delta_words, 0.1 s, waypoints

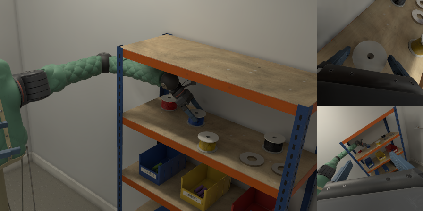R -423 601 999, 80 7 59, 56 27 -79, 110. L 223 818 1646, 67 71 -20, -29 0 -96, 110. Camera 867, 2 43 90, 100 -5 0

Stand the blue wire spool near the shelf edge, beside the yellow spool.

R left 2 tipaway 0 L right 14 down 14 near 4 cw 1
